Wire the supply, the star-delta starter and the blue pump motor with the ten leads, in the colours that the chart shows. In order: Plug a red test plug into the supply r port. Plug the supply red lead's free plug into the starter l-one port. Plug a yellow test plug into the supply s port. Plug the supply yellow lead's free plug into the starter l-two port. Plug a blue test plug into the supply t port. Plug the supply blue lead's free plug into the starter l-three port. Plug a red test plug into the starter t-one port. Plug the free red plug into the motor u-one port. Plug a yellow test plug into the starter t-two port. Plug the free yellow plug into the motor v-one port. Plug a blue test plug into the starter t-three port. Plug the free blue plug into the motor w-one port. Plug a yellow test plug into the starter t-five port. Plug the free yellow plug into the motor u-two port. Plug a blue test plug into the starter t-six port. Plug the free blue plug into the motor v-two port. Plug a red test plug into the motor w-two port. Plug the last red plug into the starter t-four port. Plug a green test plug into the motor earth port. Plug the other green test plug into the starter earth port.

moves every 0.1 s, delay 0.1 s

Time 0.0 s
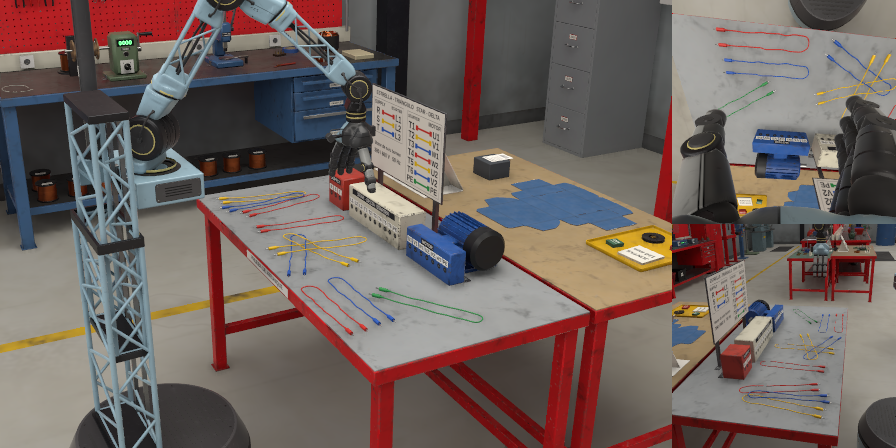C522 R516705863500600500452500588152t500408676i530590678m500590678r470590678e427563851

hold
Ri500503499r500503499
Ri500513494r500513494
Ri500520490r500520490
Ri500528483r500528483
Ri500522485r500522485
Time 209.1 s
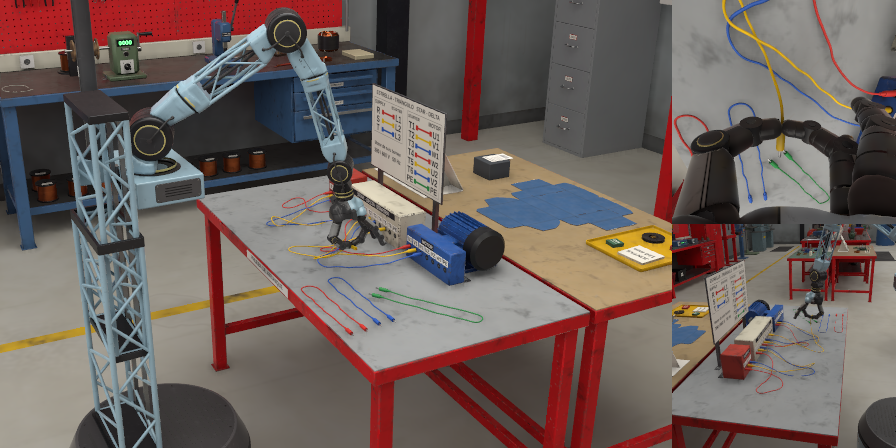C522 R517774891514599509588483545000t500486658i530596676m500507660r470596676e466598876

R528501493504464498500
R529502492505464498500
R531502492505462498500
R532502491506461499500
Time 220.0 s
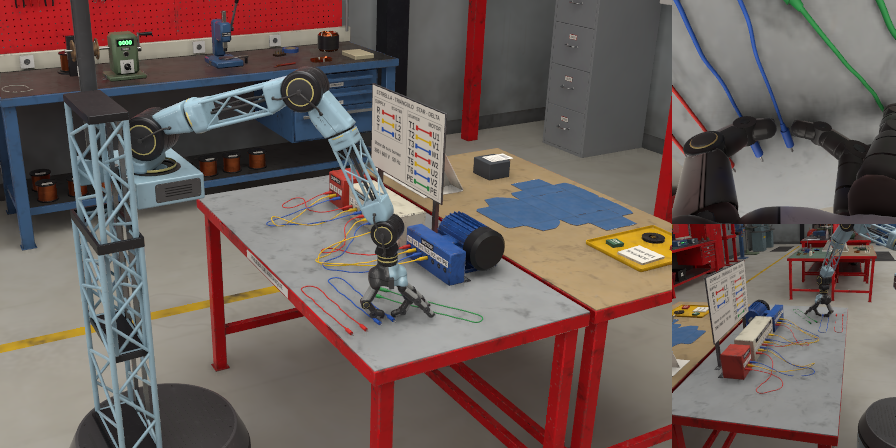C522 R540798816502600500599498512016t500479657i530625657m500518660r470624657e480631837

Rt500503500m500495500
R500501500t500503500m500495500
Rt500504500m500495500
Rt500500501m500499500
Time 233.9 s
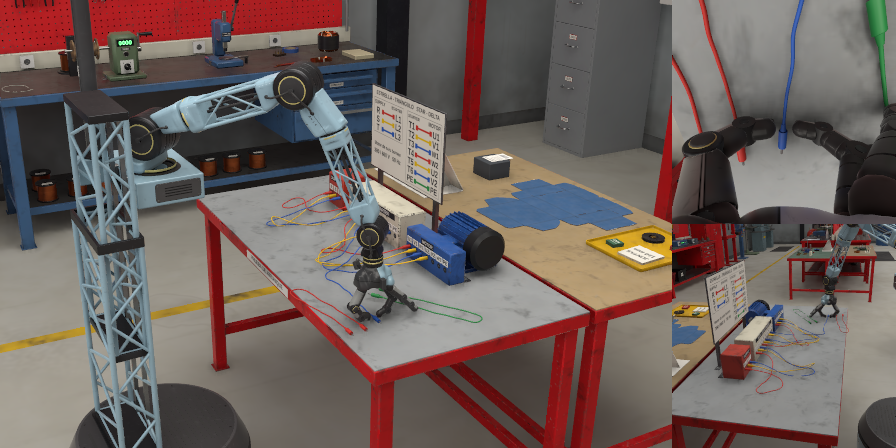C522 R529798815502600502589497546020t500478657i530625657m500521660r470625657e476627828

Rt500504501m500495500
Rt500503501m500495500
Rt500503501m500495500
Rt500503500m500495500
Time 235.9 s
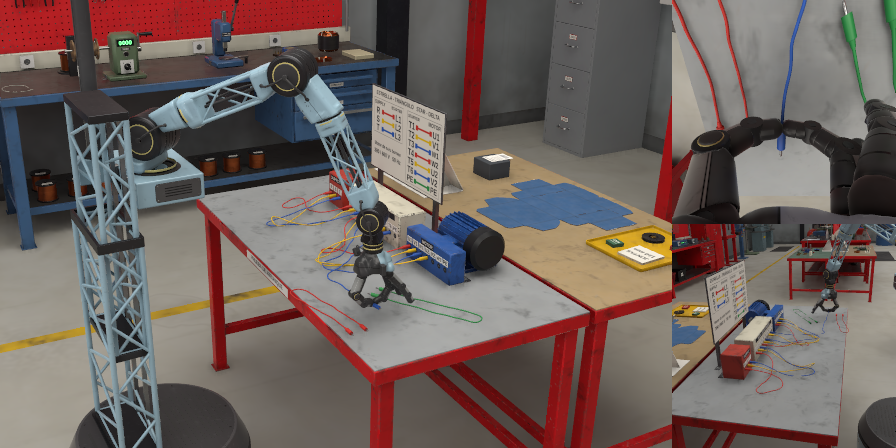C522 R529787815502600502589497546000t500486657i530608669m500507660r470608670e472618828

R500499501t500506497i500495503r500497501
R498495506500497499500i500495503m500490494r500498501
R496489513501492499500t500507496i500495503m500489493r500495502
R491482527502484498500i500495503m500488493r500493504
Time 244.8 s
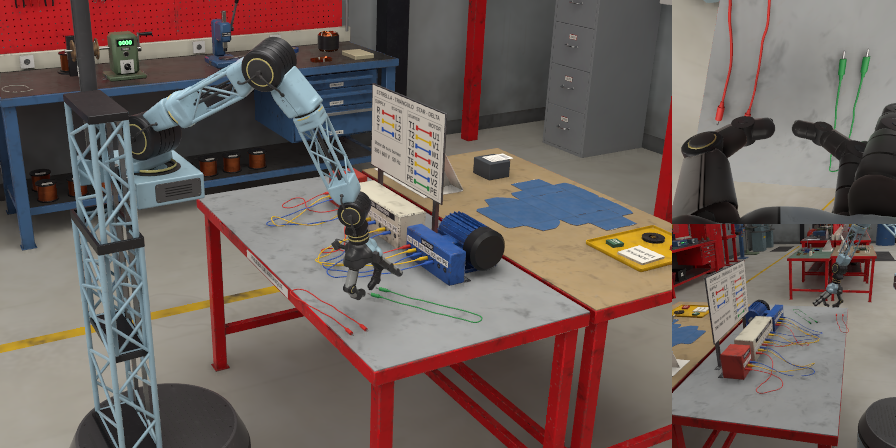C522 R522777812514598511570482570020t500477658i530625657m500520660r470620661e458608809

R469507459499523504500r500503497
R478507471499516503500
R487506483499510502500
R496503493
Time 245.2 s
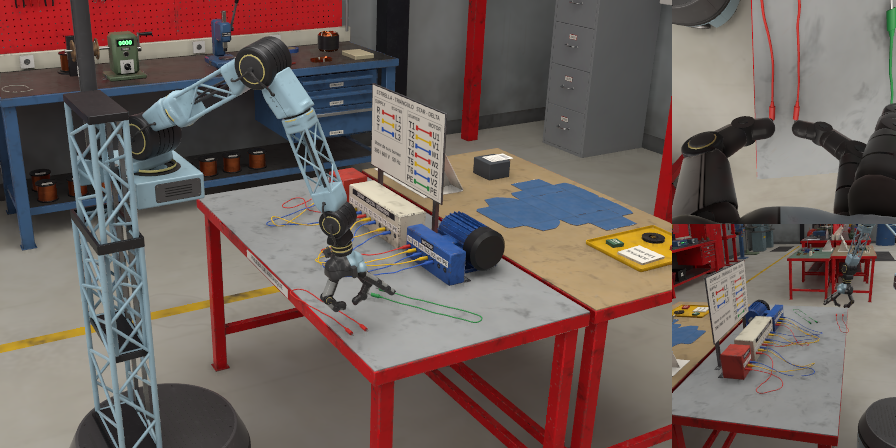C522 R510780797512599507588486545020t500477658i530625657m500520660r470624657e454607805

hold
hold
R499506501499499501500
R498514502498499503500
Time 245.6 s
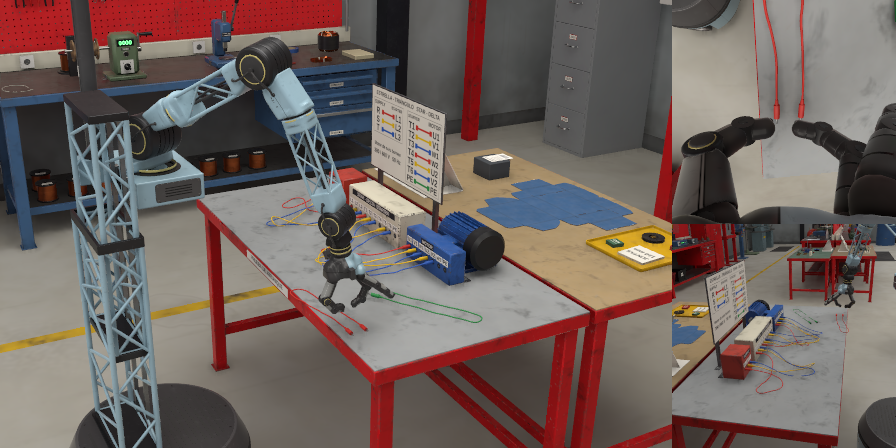C522 R510780796511599506589487544020t500477658i530625657m500520660r470625657e455607805

R498525503497498505500
R497532503497498506500
R497531502497498505500
R498525501
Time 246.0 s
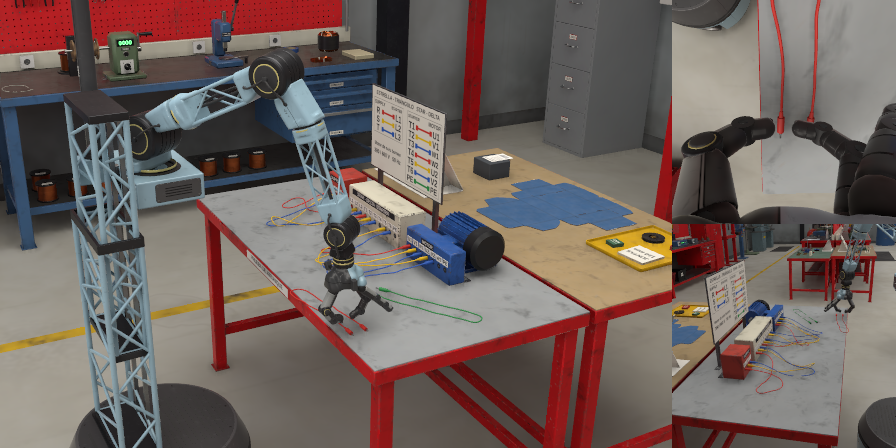C522 R508792796504600503589495546020t500477658i530625657m500520660r470625657e463615810

R500517501499499501500
R499511500
hold
hold
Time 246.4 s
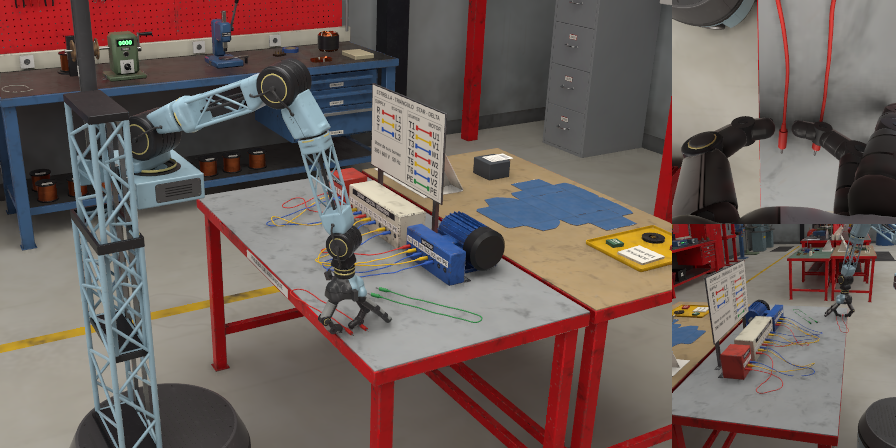C522 R508798796502600502588497547020t500477658i530625657m500520660r470625657e467622811

hold
Rm500501501
Rt500502500m500499500
R501501500t500505500m500496500
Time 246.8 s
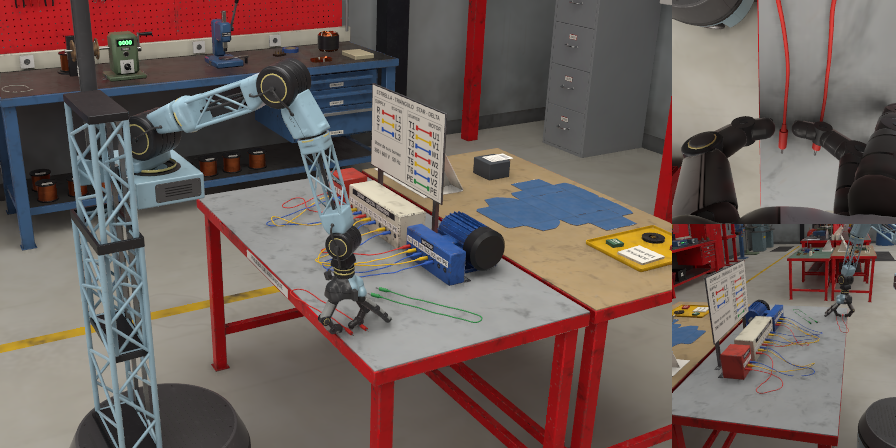C522 R508798796502600502588497547020t500477658i530625657m500520660r470625657e467622811

R502501500m500495500
Rt500504500
Rt500503500m500496500
R500501499t500503500m500496500
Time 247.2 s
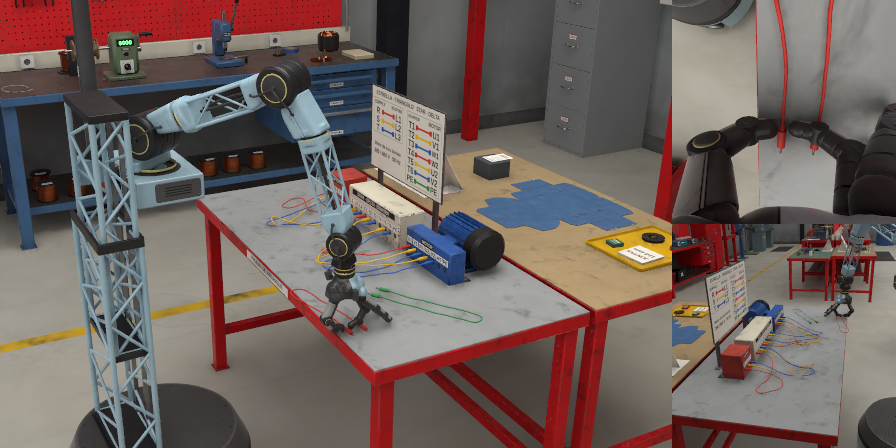C522 R508798797503600502588497547010t500482658i530625657m500515659r470625657e467622811

Rt500503500m500496500
Rt500504500m500496501
Rm500496501
Rt500504500m500496500
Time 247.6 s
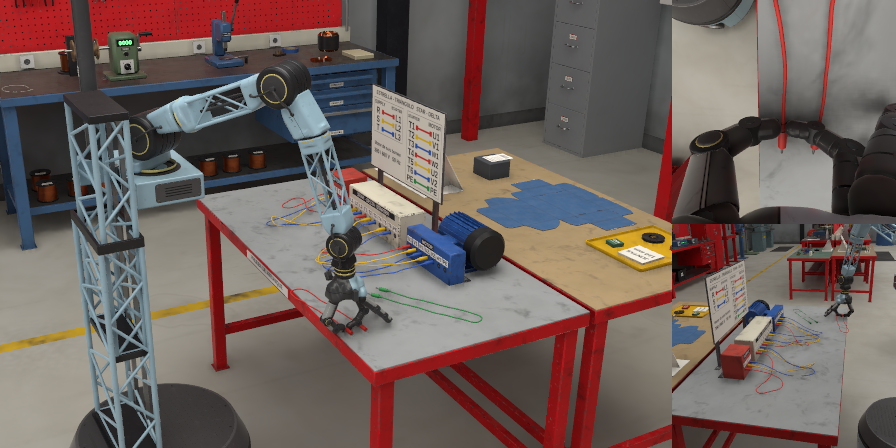C522 R508798796502600502588497547003t500485658i530625657m500511660r470625657e467622811

Rt500500499m500498498r500499501
Rt500501499i500497503m500496497r500495505
Ri500496504r500493506
R500496500t500503499i500495504m500495498
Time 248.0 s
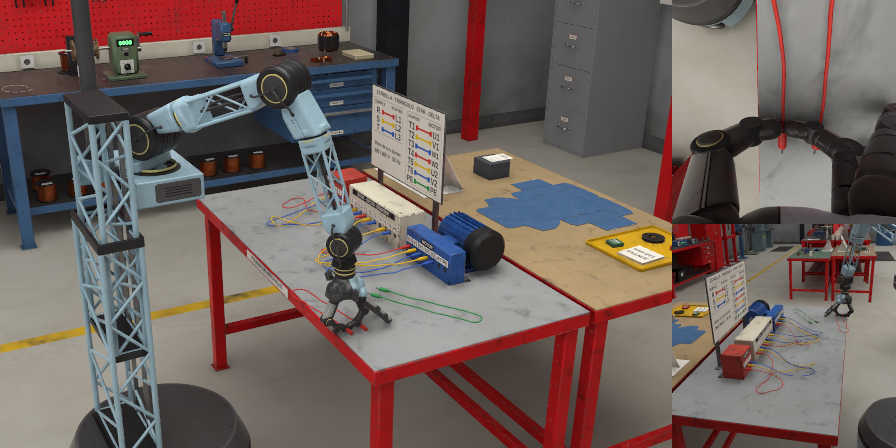C522 R508798796502600502588497547001t500485657i530623658m500510659r470622659e467622812

R500489500i500496503
R500481500r500496503
R500475500t500503499i500501499m500496498r500496503
R500479501i500502498m500495497r500495504
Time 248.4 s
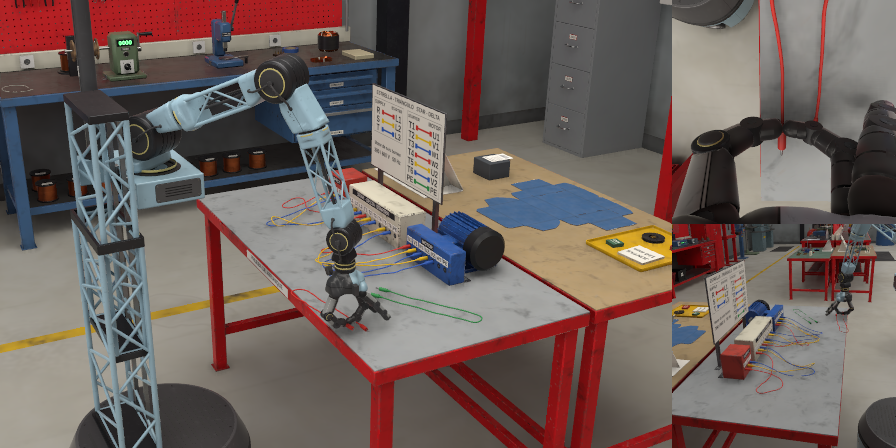C522 R509793796502600502588497547000t500486657i530614666m500509659r470617664e466618812

R500485500t500504498i500502498m500494497r500495504
R500493500i500502499m500493497r500495503
Rt500505498i500502498m500492496r500497502
Ri500502499m500491495r500498501
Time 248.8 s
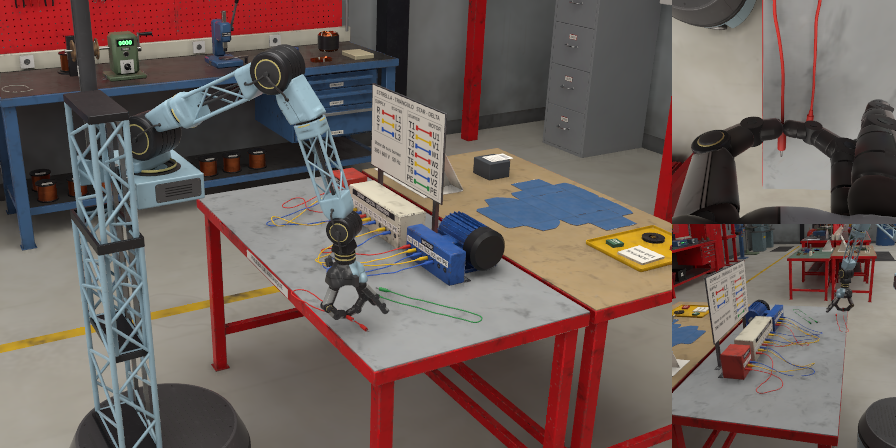C522 R509787796502600502588497547000t500486657i530613667m500508660r470610668e463613813

Rt500506497i500499501m500490495r500495503
R500499501t500507496i500494504m500489494
R500495507500497500500i500496503r500494503
R500490516501493499500t500508496m500488493r500494503
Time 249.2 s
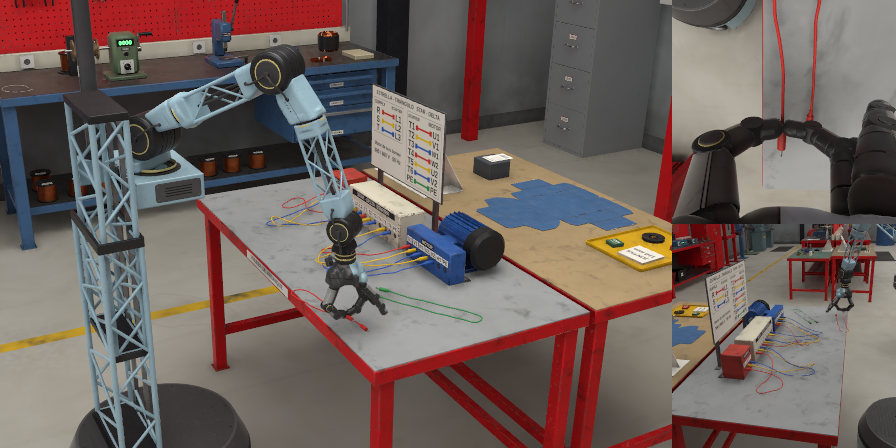C522 R509787797502600502588497548000t500487658i530609669m500508660r470606671e463613813

R500484530502487498500t500509495m500487492r500494503
R500481541503482497500i500501499r500493503
R502483552503478497500
R502489557504477497500
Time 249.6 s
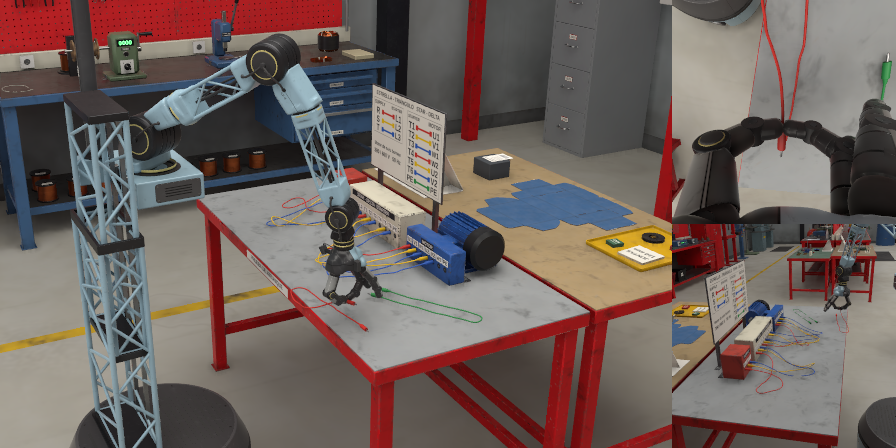C522 R509780811505600505575493565000t500487658i530608670m500508660r470598674e460606815

R502493560505477498500i500501499r500498501
R502495560505476498500
R507495559505475498500
R514496558506474498500
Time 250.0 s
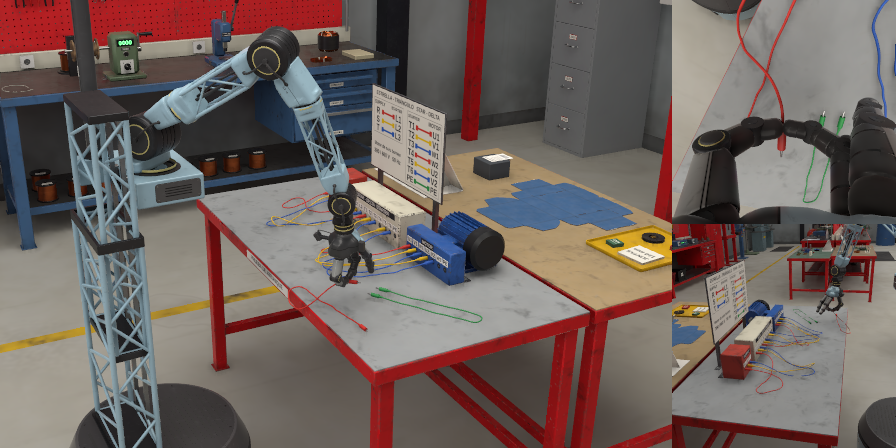C522 R510777837505599513547486587000t500487658i530603674m500508660r470595676e460603820

R526497552507472499500e510517497
R536499545507471500500e514527493
R548500535506472500500
R554501524506474501500
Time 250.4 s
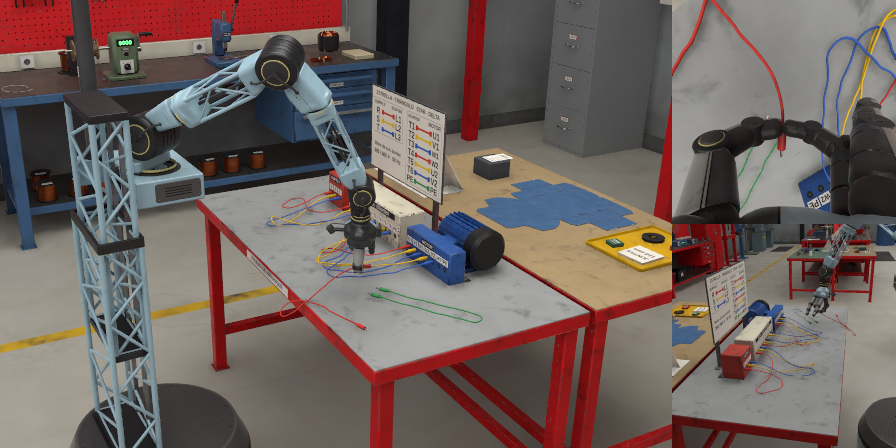C522 R522776858498597523507478597000t500487658i530602674m500508660r470595676e465610820

R556502515506476501500
R556503511505479501500
R552505510504481501500
R548507511503483501500
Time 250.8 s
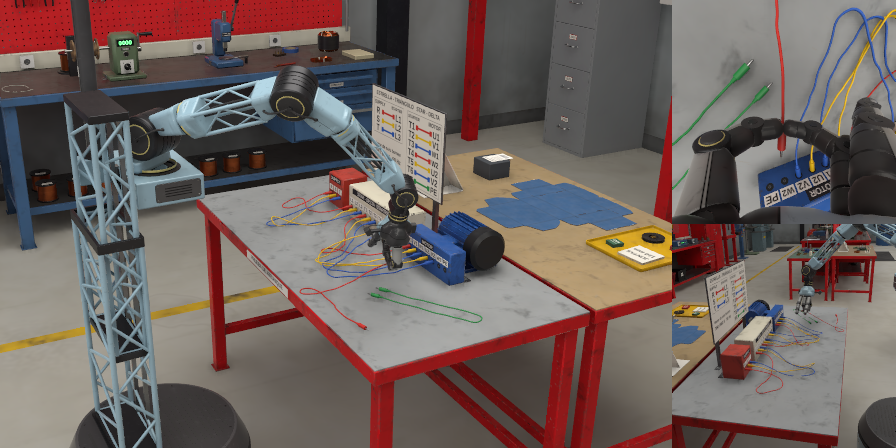C522 R546776865487595528474470592000t500487658i530602674m500508660r470595676e474630818

R544512512503486500500
R541519514502490500500
R536523516501493500500
R527519515
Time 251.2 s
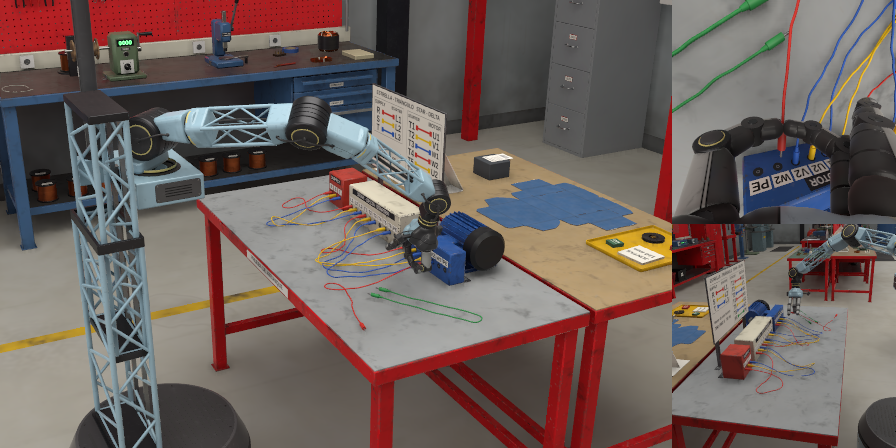C522 R564782870480594529457465583000t500487658i530602674m500508660r470595676e483653826

R517511510499499499500
R508504504
hold
hold
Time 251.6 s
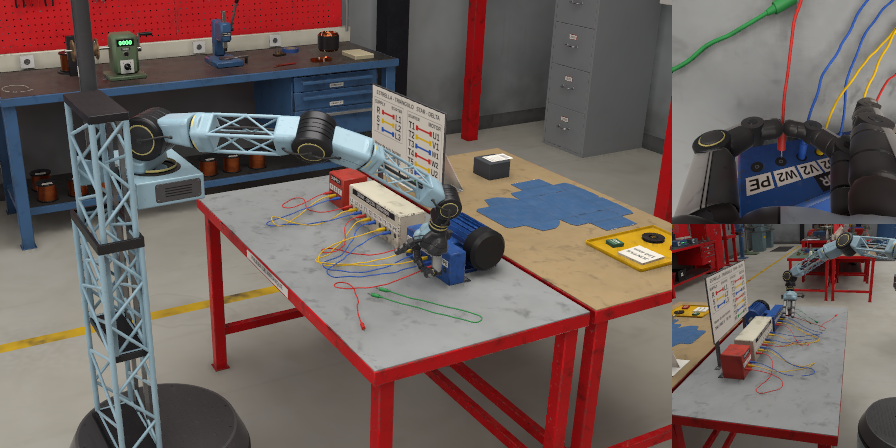C522 R571787873479594528455466583000t500487658i530602674m500508660r470595676e487665835

hold
hold
R502500501
R504500502
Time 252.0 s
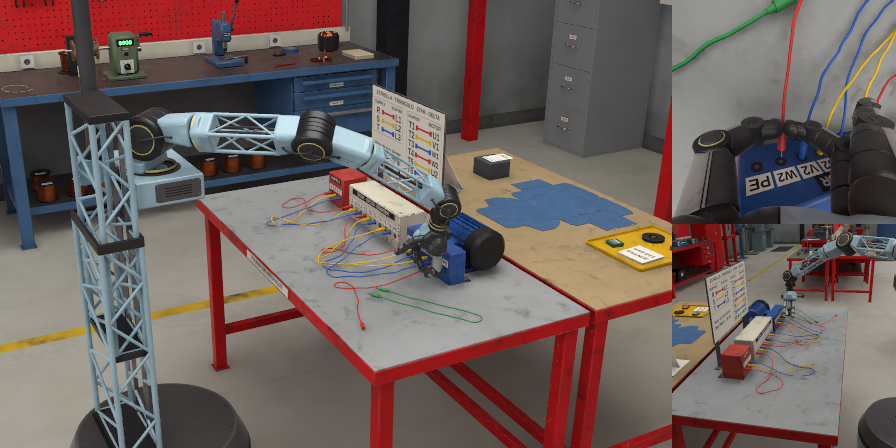C522 R571787873480594528455466583000t500487658i530602674m500508660r470595676e486665835

R504501504
R504502504
R504502503
R504502503
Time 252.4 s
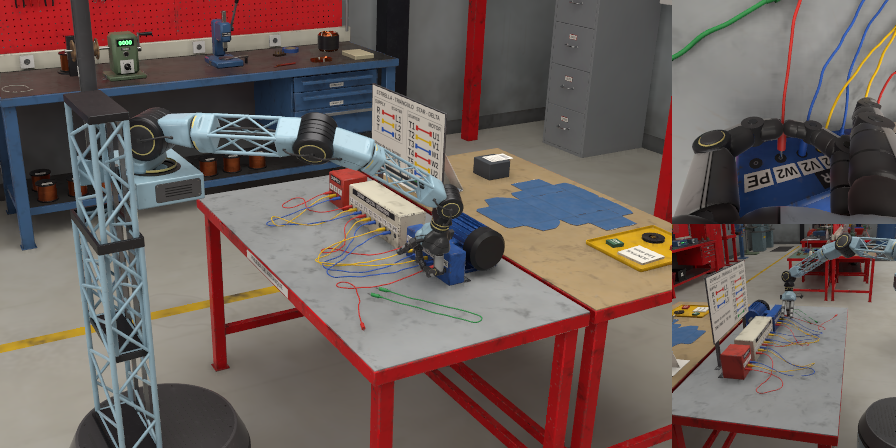C522 R573787875480594528455466583000t500487658i530602674m500508660r470595676e487667837

R505501503
R504501503500500499500
R503499502502499496500
R502496501504497493500
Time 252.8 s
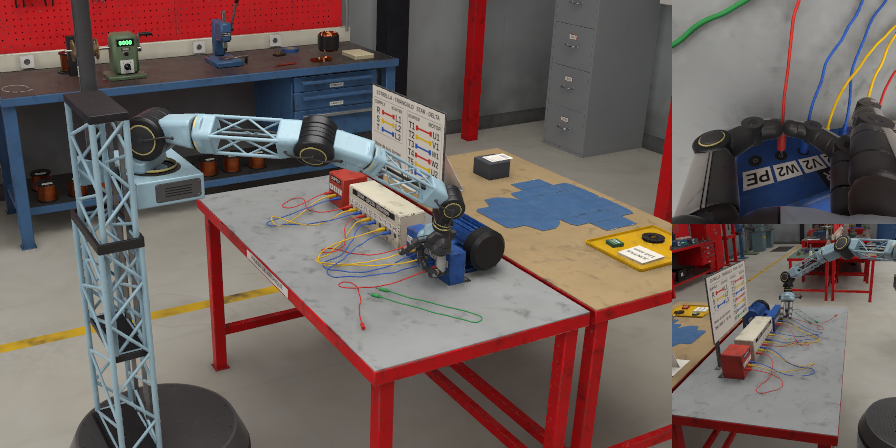C522 R574788876481594528455466583000t500487658i530602674m500508660r470595676e488669839

R502494500505497492500
R503494501505497492500
R503495502504498495500
R503496502
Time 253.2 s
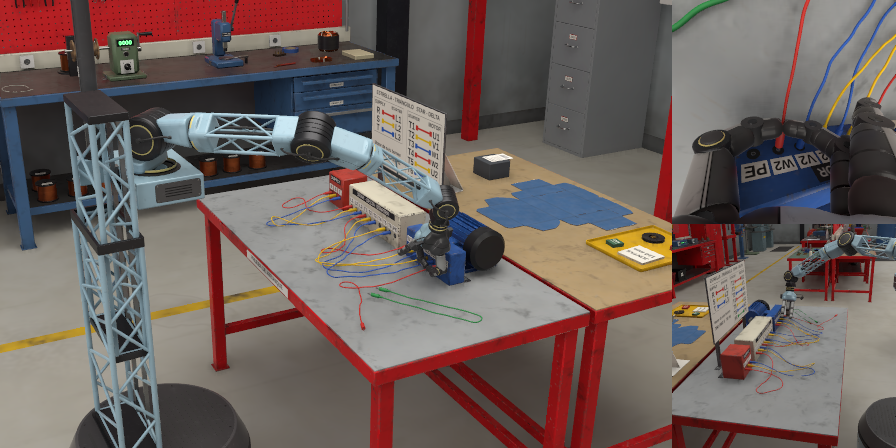C522 R575787876489594533448466578000t500486659i530602674m500508660r470595676e486665832

hold
R502498501
hold
hold
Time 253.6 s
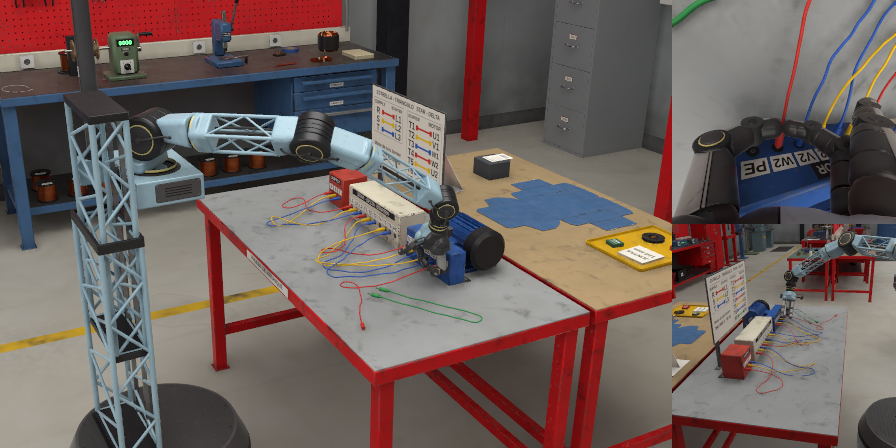C522 R575786876489593534448466578000t500486659i530602674m500508660r470595676e486664831

hold
R503498502
R505498502
R506498503
R507498505
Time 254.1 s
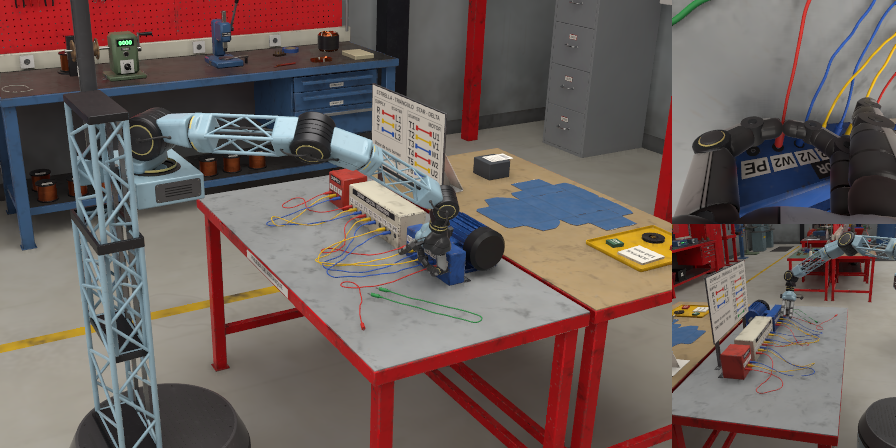C522 R576786876489593534448465578000t500486659i530602674m500508660r470595676e486665832

R508498505
R507498504
R504498502
R502498501
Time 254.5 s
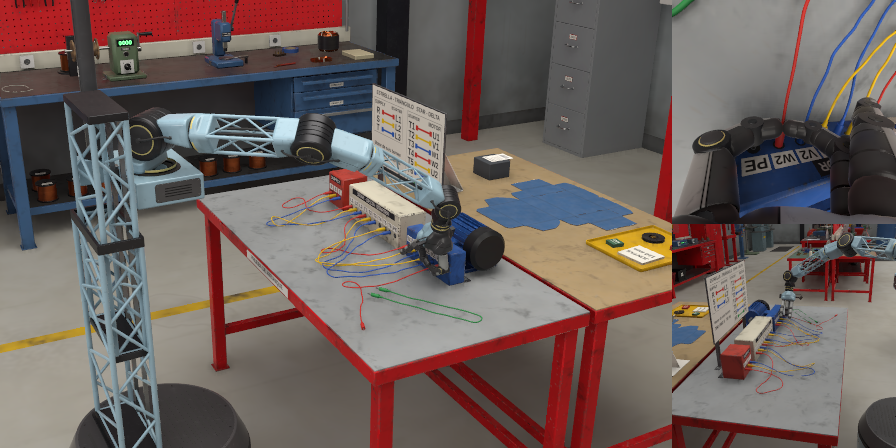C522 R577786877489593534448465578000t500486659i530602674m500508660r470595676e486666833

R501498501
hold
R501498501
hold
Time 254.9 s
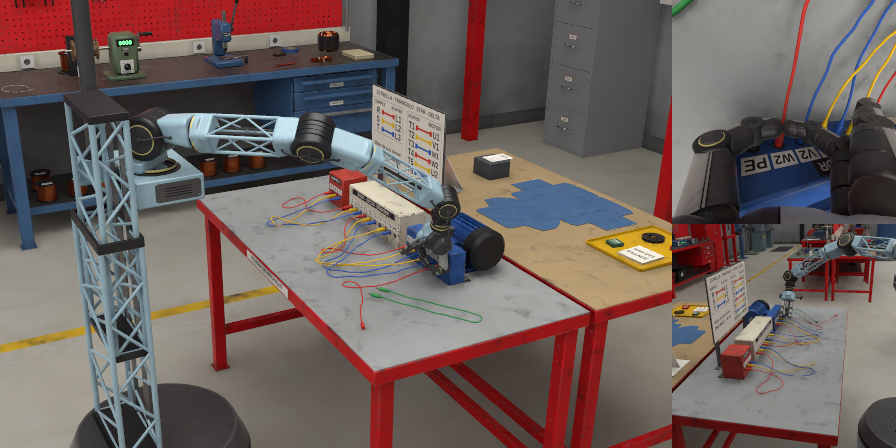C522 R577786877489593534448466578000t500486659i530602674m500508660r470595676e486666833

hold
R500500500500500500500
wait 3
Ri500504498
Rt500504496i500506497m500493495r500508496
Rt500496498i500512492m500505498r500520489
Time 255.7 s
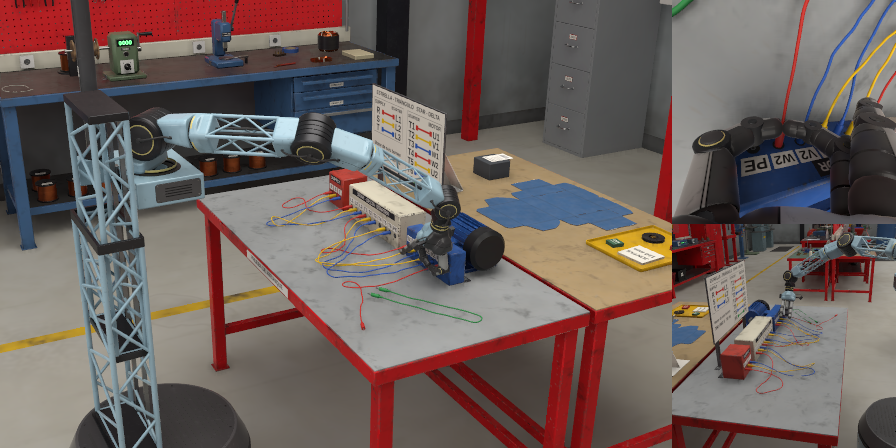C522 R577786877489593534448465578000t500486659i530604673m500508660r470595676e486666833

Rt500491499i500516488m500512500r500524486
R500499500t500491500i500513490m500514501r500520487
Rt500491501m500509502r500512490
Rt500496500i500505496
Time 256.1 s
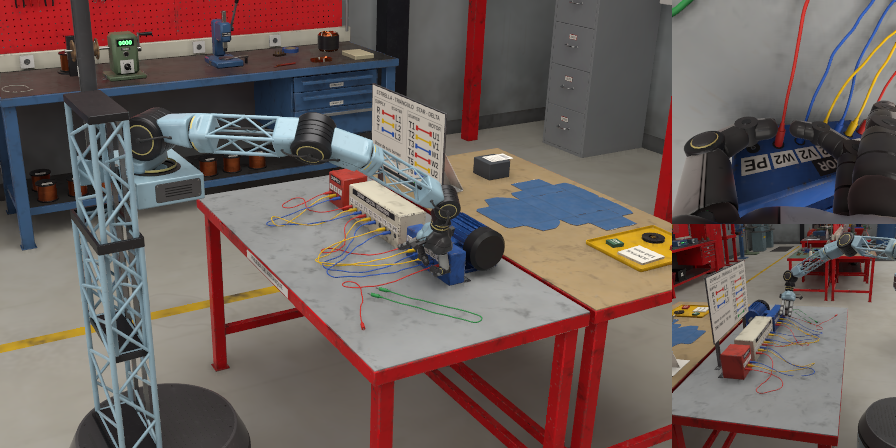C522 R577786877489593534448466578017t500479658i530617664m500519660r470621660e486666832

Rt500499500i500505496r500504496
R500498499i500505496
R500490496i500505495r500505496
R498482491500502499500r500505496
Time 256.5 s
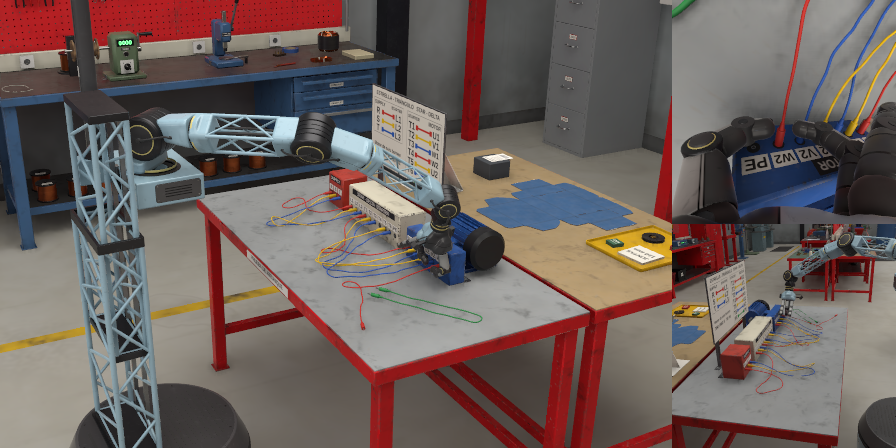C522 R577786877489593534448466578021t500477658i530621660m500521660r470621660e486666832

R490479480498510499500i500504496
R480481469497519499500i500503497r500501499
R472487461496527500500i500503497
R467494459495532500500
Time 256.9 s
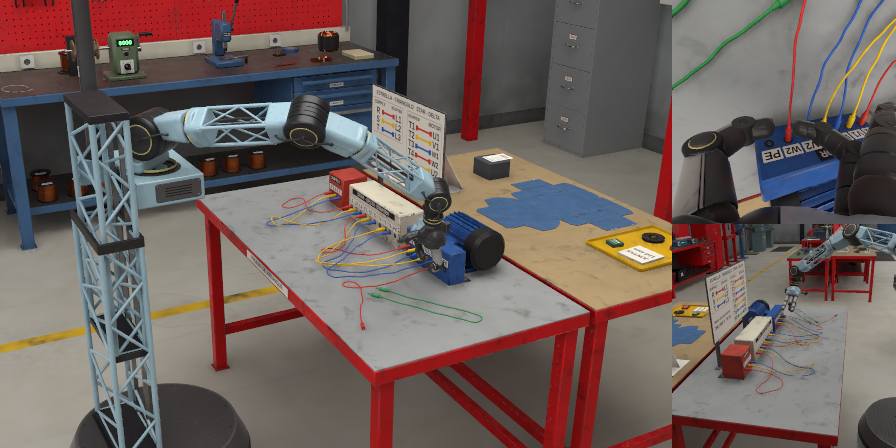C522 R571778867497595532464469588021t500477658i530620661m500521660r470624658e482651824

R464498458495535501500i500503497
R462498456495538502500i500503497
R461498452494540503500i500503497
R461498452494540504500i500506494r500502498
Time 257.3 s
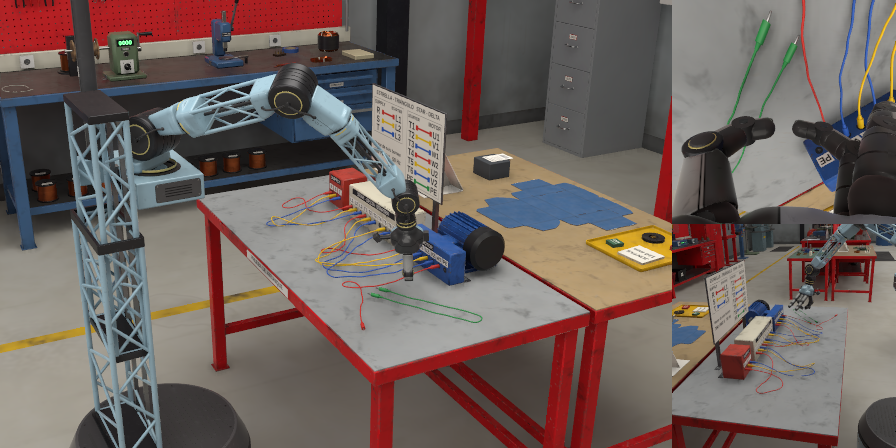C522 R556777848511597522516476596021t500477658i530618663m500521660r470623658e473628818

R462499453495539506500
R462499453495539506500
R462499453496540507500
R463500453497540507500
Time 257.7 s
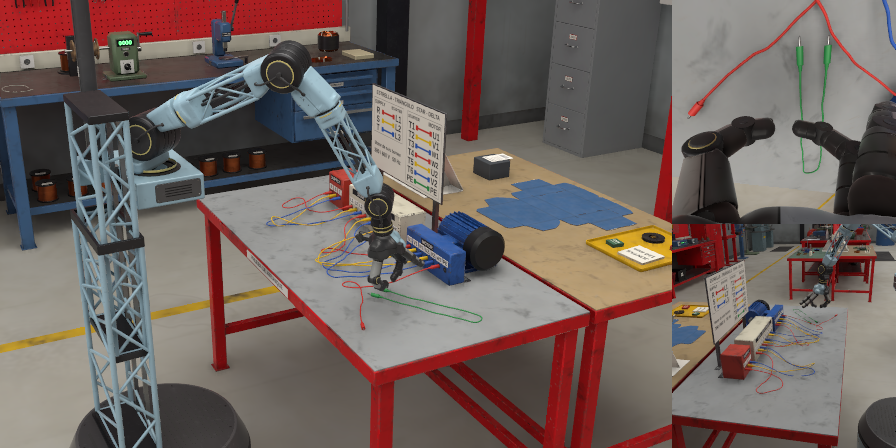C522 R539777827513599508570485570021t500477658i530619662m500521660r470623659e468613824

R465503455498538507500
R468506457499536507500
R474508467500529506500
R482508478500519504500
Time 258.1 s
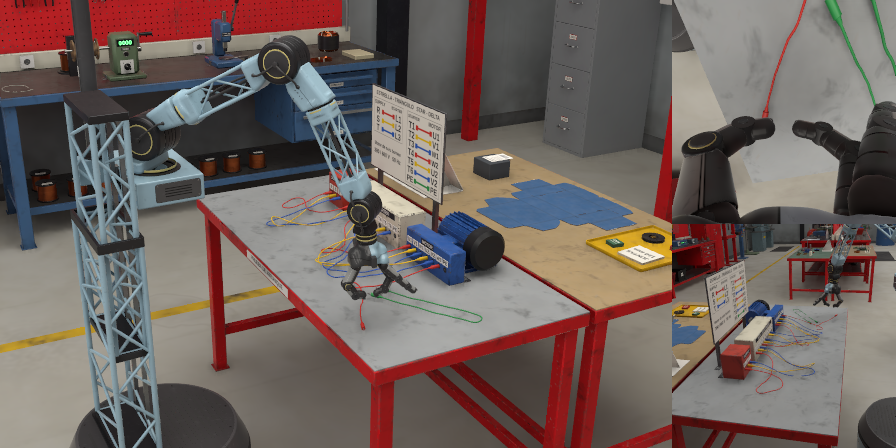C522 R523779806505600501598495518021t500477658i530619662m500521660r470623659e467609826

R491505489499510503500
hold
hold
R500500500
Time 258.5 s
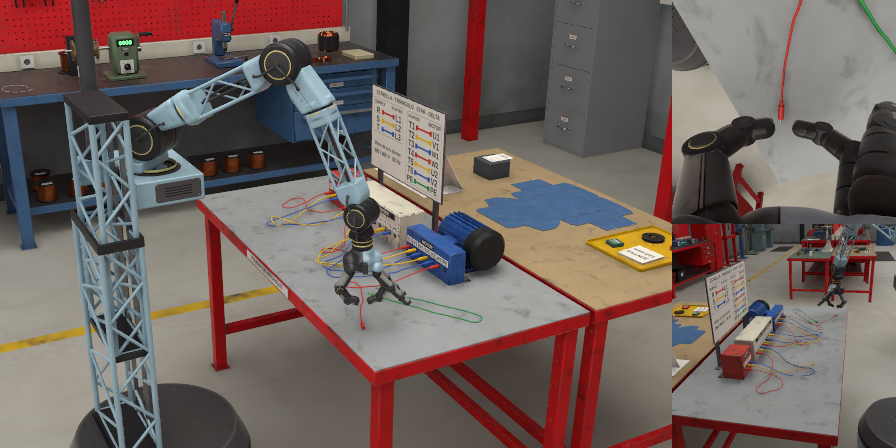C522 R521780804503600501600497508021t500477658i530619662m500521660r470623659e468610827

hold
hold
R500506501
R499514501
R499525502500499500500
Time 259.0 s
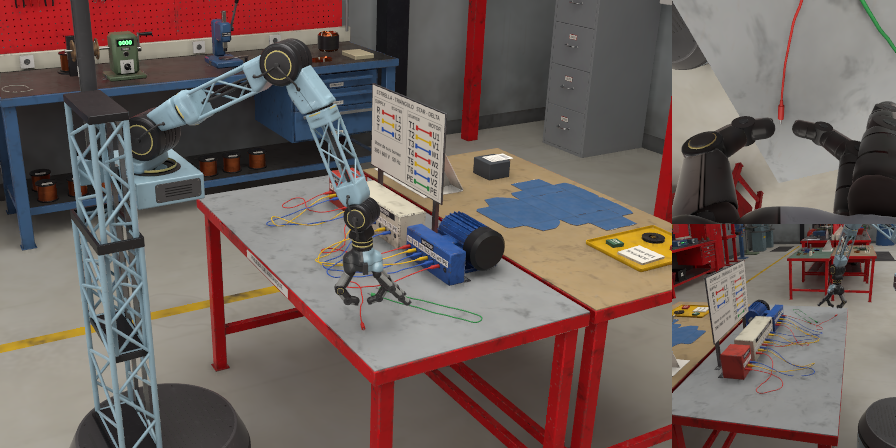C522 R521781803503600500600497509021t500477658i530619662m500521660r470623659e468611827

R498531503
R498531503500499500500
R499525502500499499500
R499517501
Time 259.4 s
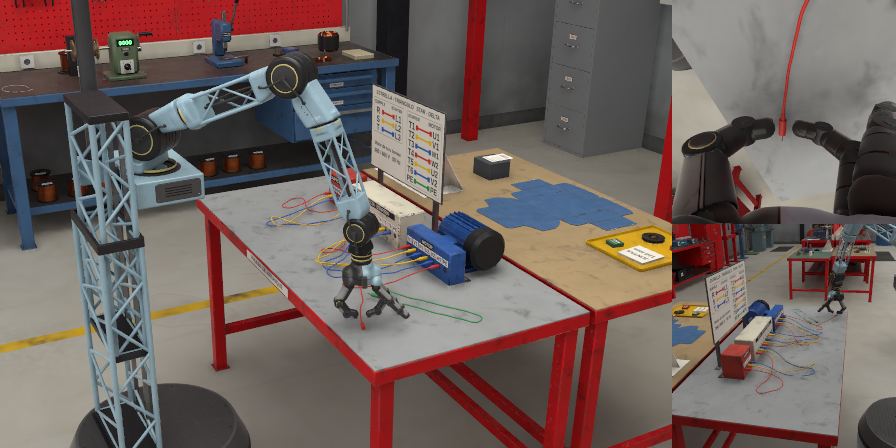C522 R520793804502600500599498510021t500477658i530619662m500521660r470623659e472620825

R500510500
R500505501
hold
hold
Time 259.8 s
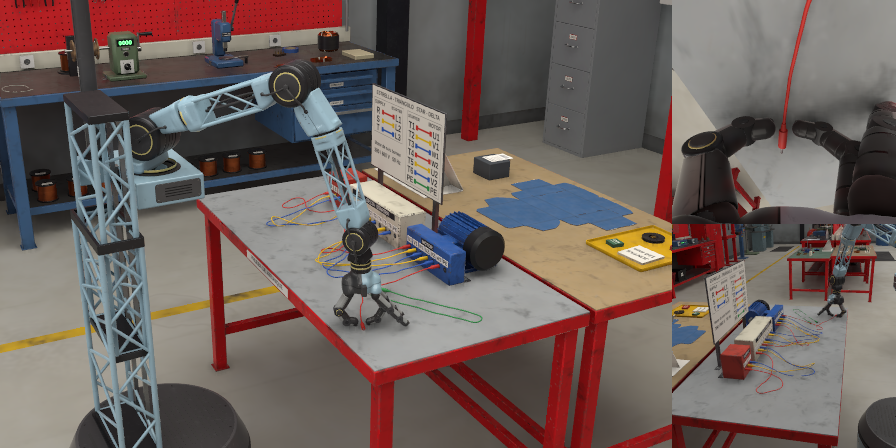C522 R520798804503600500599497511020t500477657i530619662m500521660r470623659e474624824

Rt500501501m500498500r500502498
Rt500504501m500495500
Rm500495500
Rt500504501m500495500
Rt500503501m500495500
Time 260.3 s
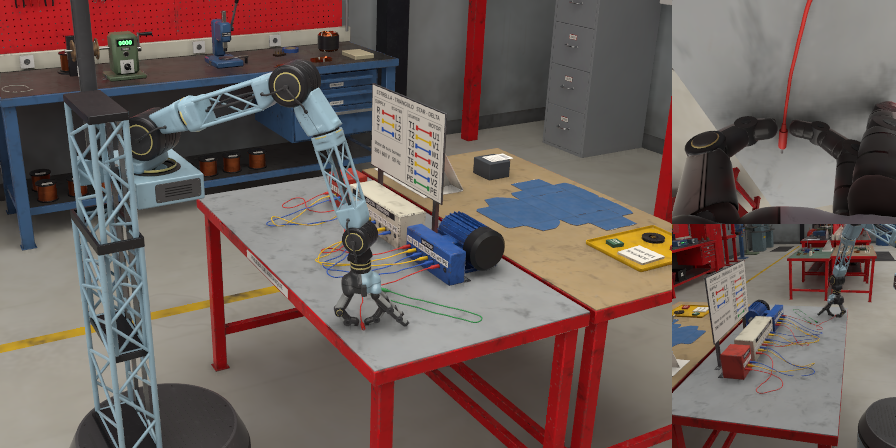C522 R520798804503600500599497511013t500480657i530619662m500516660r470622659e474624824

Rt500503501m500495500
Rt500503501m500495500
Rt500504500m500495500
Rt500504500m500495500
